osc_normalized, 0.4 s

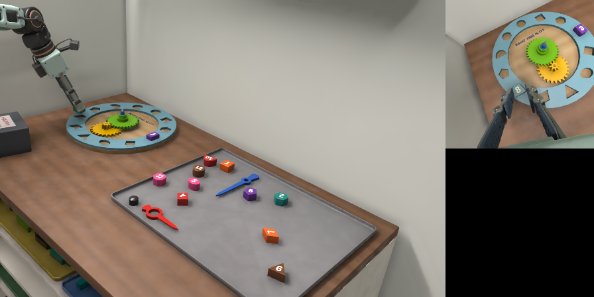R 671 372 72, 40 -13 -91, -30 -95 0, 31. Base. Camera -129 -754 639, 72 51 -46, 61 -79 8

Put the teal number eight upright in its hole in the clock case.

[0.002, 0.009, -0.114, 0.000, 0.000, 0.000, 1.00, 0.000, 0.000, 0.000]
